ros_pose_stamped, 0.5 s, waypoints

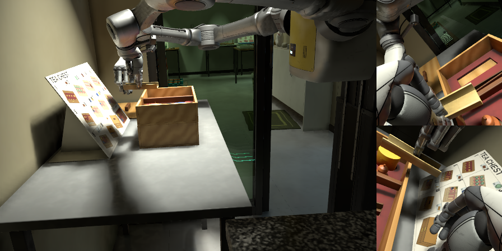R 724 -239 153, 3 9 -100, 34 93 9, 19, tips 16 33 134, 26 68 136, 7 68 135, -11 43 71. L 654 -87 201, 0 -12 -99, -5 99 -12, 0, tips 17 -39 135, 18 -53 135, 7 -48 68, -11 -47 60. Base. Camera 489 986 372, 0 -95 -30, -100 1 -5
right_pose: {position: {x: 0.7242, y: -0.2387, z: 0.1533}, orientation: {x: 0.175, y: 0.984, z: 0.045, w: 0.006}}
right_gripper: {position: 0.0194}
right_thumb: {thumb_x: 0.0156, thumb_y: 0.0325, thumb_z: 0.1345}
right_index: {index_x: 0.0257, index_y: 0.0678, index_z: 0.1357}
right_middle: {middle_x: 0.0070, middle_y: 0.0683, middle_z: 0.1354}
right_ring: {ring_x: -0.0108, ring_y: 0.0430, ring_z: 0.0711}
left_pose: {position: {x: 0.6544, y: -0.0873, z: 0.2011}, orientation: {x: 0.022, y: -0.998, z: 0.062, w: 0.003}}
left_gripper: {position: 0.0000}
left_thumb: {thumb_x: 0.0166, thumb_y: -0.0388, thumb_z: 0.1348}
left_index: {index_x: 0.0183, index_y: -0.0533, index_z: 0.1349}
left_middle: {middle_x: 0.0070, middle_y: -0.0484, middle_z: 0.0679}
left_ring: {ring_x: -0.0106, ring_y: -0.0466, ring_z: 0.0601}
base: {forward: 0.0000, left: 0.0000, turn_left: 0.000}

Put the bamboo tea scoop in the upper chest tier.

right_pose: {position: {x: 0.7239, y: -0.2389, z: 0.1528}, orientation: {x: 0.175, y: 0.984, z: 0.044, w: 0.007}}
right_gripper: {position: 0.0201}
right_thumb: {thumb_x: 0.0151, thumb_y: 0.0320, thumb_z: 0.1346}
right_middle: {middle_x: 0.0070, middle_y: 0.0684, middle_z: 0.1354}
right_ring: {ring_x: -0.0108, ring_y: 0.0430, ring_z: 0.0702}
left_pose: {position: {x: 0.5878, y: -0.1896, z: 0.1950}, orientation: {x: 0.024, y: -0.998, z: 0.066, w: 0.002}}
left_thumb: {thumb_x: 0.0205, thumb_y: -0.0556, thumb_z: 0.1289}
left_index: {index_x: 0.0196, index_y: -0.0457, index_z: 0.1319}
left_middle: {middle_x: 0.0070, middle_y: -0.0474, middle_z: 0.0687}
left_ring: {ring_x: -0.0106, ring_y: -0.0467, ring_z: 0.0602}
base: {forward: -0.0002, left: 0.0000, turn_left: -0.001}
